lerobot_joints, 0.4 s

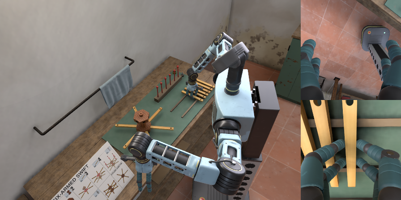R joints 48 96 -100 111 72 -42 -38, 256 -462 37, -1 0 -100, 49 87 0, 16, tips 19 -16 132, 19 16 131, -19 17 131, -19 -16 131. L joints 2 121 14 98 -57 99 -76, 390 418 482, 0 0 -100, 0 -100 0, 112, tips 19 66 131, 19 -66 131, -19 -66 131, -19 66 131. Torso joints 787. Base. Camera 199 839 1404, 20 -65 -73, -98 -17 -11
{"right_j1.pos": 48.4, "right_j2.pos": 95.9, "right_j3.pos": -99.7, "right_j4.pos": 110.5, "right_j5.pos": 71.7, "right_j6.pos": -41.6, "right_j7.pos": -37.8, "right_grip.pos": 14, "right_thumb_x.pos": 19.0, "right_thumb_y.pos": -16.0, "right_thumb_z.pos": 131.6, "right_index_x.pos": 18.6, "right_index_y.pos": 16.0, "right_index_z.pos": 131.2, "right_middle_x.pos": -18.6, "right_middle_y.pos": 16.7, "right_middle_z.pos": 130.9, "right_ring_x.pos": -18.6, "right_ring_y.pos": -15.7, "right_ring_z.pos": 131.3, "left_j1.pos": 1.5, "left_j2.pos": 120.6, "left_j3.pos": 13.6, "left_j4.pos": 98.2, "left_j5.pos": -57.1, "left_j6.pos": 98.8, "left_j7.pos": -75.7, "left_grip.pos": 100, "left_thumb_x.pos": 18.6, "left_thumb_y.pos": 66.1, "left_thumb_z.pos": 131.1, "left_index_x.pos": 18.6, "left_index_y.pos": -66.1, "left_index_z.pos": 131.0, "left_middle_x.pos": -18.6, "left_middle_y.pos": -66.1, "left_middle_z.pos": 131.0, "left_ring_x.pos": -18.6, "left_ring_y.pos": 66.1, "left_ring_z.pos": 131.0, "t1.pos": 787.2, "forward.pos": 0.0, "left.pos": 0.0, "turn_left.pos": 0.0}

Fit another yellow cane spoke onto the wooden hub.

{"right_j1.pos": 49.2, "right_j2.pos": 98.1, "right_j3.pos": -98.0, "right_j4.pos": 113.7, "right_j5.pos": 72.0, "right_j6.pos": -44.2, "right_j7.pos": -37.6, "right_grip.pos": 0, "right_thumb_x.pos": 19.0, "right_thumb_y.pos": 2.4, "right_thumb_z.pos": 122.7, "right_index_x.pos": 18.6, "right_index_y.pos": -11.2, "right_index_z.pos": 116.8, "right_middle_x.pos": -18.6, "right_middle_y.pos": -9.9, "right_middle_z.pos": 117.6, "right_ring_x.pos": -18.6, "right_ring_y.pos": 11.5, "right_ring_z.pos": 116.9, "left_j1.pos": 1.6, "left_j2.pos": 120.6, "left_j3.pos": 13.6, "left_j4.pos": 98.2, "left_j5.pos": -57.1, "left_j6.pos": 98.8, "left_j7.pos": -75.7, "left_grip.pos": 100, "left_thumb_x.pos": 18.6, "left_thumb_y.pos": 66.1, "left_thumb_z.pos": 131.0, "left_index_x.pos": 18.6, "left_index_y.pos": -66.1, "left_index_z.pos": 131.0, "left_middle_x.pos": -18.6, "left_middle_y.pos": -66.1, "left_middle_z.pos": 131.0, "left_ring_x.pos": -18.6, "left_ring_y.pos": 66.1, "left_ring_z.pos": 131.0, "t1.pos": 787.2, "forward.pos": 0.0, "left.pos": 0.0, "turn_left.pos": 0.0}
